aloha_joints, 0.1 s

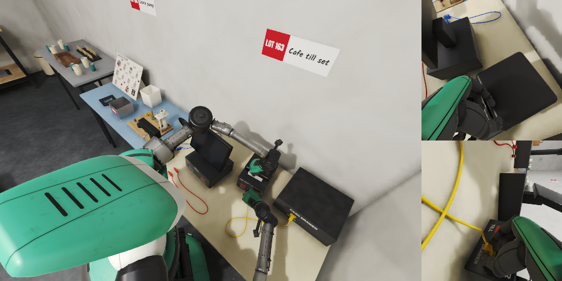R joints 60 12 -74 70 97 -41 -117, 517 163 45, 58 48 -65, -67 74 -5, 5, tips 19 33 123, 16 61 124, 7 45 63, -10 43 56, -22 42 51. L joints 112 32 -122 81 -87 84 0, 577 227 152, 45 -13 -88, 54 -75 38, 12, tips 15 -26 124, 16 -62 123, 6 -43 74, -10 -41 66, -22 -39 59. Torso joints 291. Base. Camera 163 -208 963, 19 65 -74, 96 -26 2
[1.951, 0.557, -2.121, 1.415, -1.527, 1.468, -0.008, 0.13, 0.015, -0.026, 0.124, 0.016, -0.062, 0.123, 0.006, -0.043, 0.074, -0.010, -0.041, 0.066, -0.022, -0.039, 0.059, 1.040, 0.204, -1.291, 1.223, 1.688, -0.712, -2.034, 0.05, 0.019, 0.033, 0.123, 0.016, 0.061, 0.124, 0.007, 0.045, 0.063, -0.010, 0.043, 0.056, -0.022, 0.042, 0.051, 0.291, 0.000, 0.000, 0.000]

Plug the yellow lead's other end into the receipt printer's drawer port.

[1.920, 0.551, -2.129, 1.399, -1.523, 1.444, -0.015, 0.32, 0.015, -0.026, 0.124, 0.009, -0.100, 0.123, 0.006, -0.044, 0.074, -0.010, -0.040, 0.066, -0.021, -0.039, 0.059, 1.041, 0.195, -1.288, 1.206, 1.694, -0.716, -2.044, 0.06, 0.018, 0.033, 0.123, 0.016, 0.062, 0.124, 0.007, 0.045, 0.063, -0.010, 0.043, 0.056, -0.022, 0.042, 0.050, 0.290, 0.000, 0.000, 0.000]
